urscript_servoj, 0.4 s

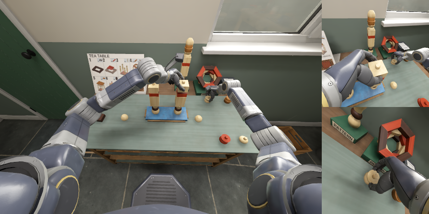R joints 41 62 -66 51 50 -52 5, 678 -344 47, 0 0 -100, 100 1 0, 42, tips 15 17 124, 23 75 125, 6 74 125, -11 42 56, -22 42 51. L joints 16 71 -64 93 48 -67 81, 543 -96 275, -2 -65 -76, -100 1 1, 46, tips 15 -16 124, 24 -77 125, 6 -77 125, -10 -43 56, -22 -41 51. Torso joints 561. Base. Camera 111 1 636, 62 2 -78, 3 -100 0
servoj([0.7212, 1.0744, -1.1531, 0.8915, 0.8801, -0.9012, 0.0818]) # right
rq_move(144) # right
set_thumb([0.015, 0.017, 0.124]) # right
set_index([0.023, 0.075, 0.125]) # right
set_middle([0.006, 0.074, 0.125]) # right
set_ring([-0.011, 0.042, 0.056]) # right
set_little([-0.022, 0.042, 0.051]) # right
servoj([0.2880, 1.2309, -1.1253, 1.6217, 0.8352, -1.1776, 1.4059]) # left
rq_move(132) # left
set_thumb([0.015, -0.016, 0.124]) # left
set_index([0.024, -0.077, 0.125]) # left
set_middle([0.006, -0.077, 0.125]) # left
set_ring([-0.010, -0.043, 0.056]) # left
set_little([-0.022, -0.041, 0.051]) # left
set_torso([0.561])
set_base([0.000, 0.000, 0.0000])

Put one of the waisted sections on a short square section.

rq_move(182) # right
set_thumb([0.017, 0.043, 0.118]) # right
set_index([0.022, 0.061, 0.123]) # right
set_middle([0.005, 0.062, 0.122]) # right
set_ring([-0.011, 0.043, 0.056]) # right
set_little([-0.021, 0.041, 0.051]) # right
servoj([0.2933, 1.2013, -1.1406, 1.6231, 0.8104, -1.1583, 1.4027]) # left
rq_move(171) # left
set_thumb([0.017, -0.043, 0.118]) # left
set_index([0.023, -0.064, 0.123]) # left
set_middle([0.006, -0.064, 0.122]) # left
set_ring([-0.010, -0.044, 0.056]) # left
set_little([-0.021, -0.041, 0.052]) # left
set_base([0.000, 0.000, -0.0001])
